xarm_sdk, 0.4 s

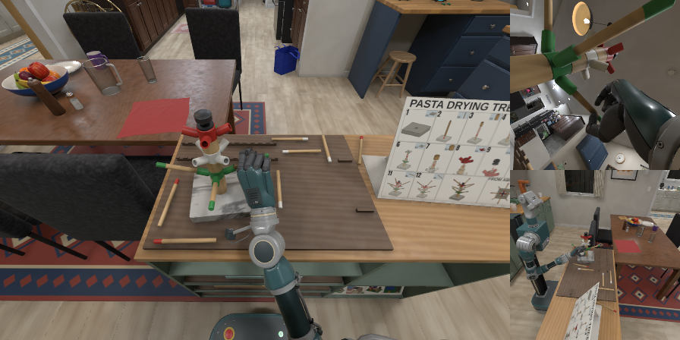R 480 -6 170, 98 -19 -3, 12 47 88, 9, tips 18 29 106, 18 63 108, 7 44 70, -10 43 61, -22 40 55. Base. Head 0 50. Camera 128 -1 535, 64 0 -77, 0 -100 0
arm.set_servo_cartesian([480.0, -5.7, 170.0, 92.2, 28.8, 79.8])
arm.set_gripper_position(78)
arm.move_thumb(17.7, 29.5, 106.3)
arm.move_index(17.7, 63.0, 108.2)
arm.move_middle(6.8, 43.6, 69.7)
arm.move_ring(-9.8, 42.7, 61.2)
arm.move_little(-21.6, 40.2, 55.2)
base.move(0.0, 0.0, 0.0)
head.move(0.0, 50.0)

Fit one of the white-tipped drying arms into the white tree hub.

arm.set_servo_cartesian([459.3, -24.5, 186.5, 91.0, 30.2, 87.4])
arm.set_gripper_position(72)
arm.move_thumb(17.3, 29.7, 106.1)
arm.move_index(17.5, 63.2, 108.2)
arm.move_middle(5.8, 43.9, 73.5)
arm.move_ring(-9.8, 41.4, 64.9)
arm.move_little(-20.6, 38.2, 58.2)
head.move(-0.2, 50.0)
